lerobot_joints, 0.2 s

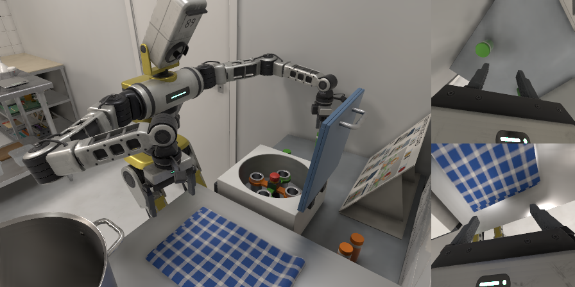R joints 87 68 -72 112 -85 105 -125, 389 -310 217, 0 0 -100, -17 -98 0, 110. L joints 98 62 -104 72 95 -84 40, 496 452 135, 1 1 -100, 51 -86 0, 60. Torso joints 399. Base. Camera 837 -663 714, -55 66 -51, 78 63 -3
{"right_j1.pos": 86.9, "right_j2.pos": 68.3, "right_j3.pos": -71.9, "right_j4.pos": 112.4, "right_j5.pos": -85.1, "right_j6.pos": 104.7, "right_j7.pos": -125.4, "right_grip.pos": 100, "left_j1.pos": 97.6, "left_j2.pos": 61.9, "left_j3.pos": -103.5, "left_j4.pos": 71.7, "left_j5.pos": 94.7, "left_j6.pos": -84.0, "left_j7.pos": 40.1, "left_grip.pos": 54, "t1.pos": 399.0, "forward.pos": 0.0, "left.pos": 0.0, "turn_left.pos": 0.0}

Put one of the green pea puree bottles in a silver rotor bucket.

{"right_j1.pos": 86.8, "right_j2.pos": 68.3, "right_j3.pos": -71.9, "right_j4.pos": 112.4, "right_j5.pos": -85.1, "right_j6.pos": 104.7, "right_j7.pos": -125.4, "right_grip.pos": 100, "left_j1.pos": 95.3, "left_j2.pos": 63.2, "left_j3.pos": -102.6, "left_j4.pos": 64.6, "left_j5.pos": 95.3, "left_j6.pos": -83.7, "left_j7.pos": 38.7, "left_grip.pos": 54, "t1.pos": 399.1, "forward.pos": 0.0, "left.pos": 0.0, "turn_left.pos": 0.0}
